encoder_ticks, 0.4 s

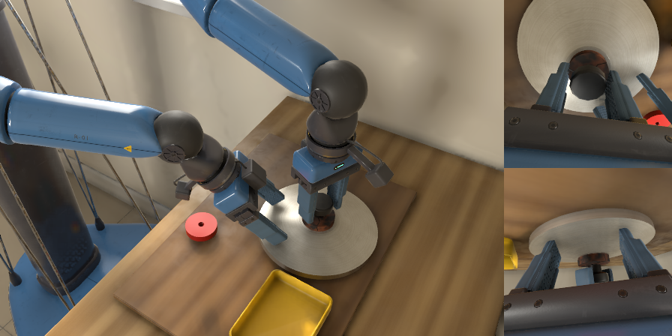R joints -29 3 77 0 -39 0, 520 27 43, 57 31 -76, -48 88 0, 76. L joints -17 31 51 0 -81 168, 584 62 69, 0 0 -100, -48 -87 0, 47. Torso joints 802. Base. Camera 726 -430 627, -35 64 -69, 88 48 0
1719,2078,2925,2046,1601,2049,76,1855,2400,2625,2048,1121,3959,47,802,0,0,2048

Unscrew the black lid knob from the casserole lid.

1719,2084,2907,2047,1605,2049,76,1857,2402,2620,2049,1125,3621,47,801,0,0,2048
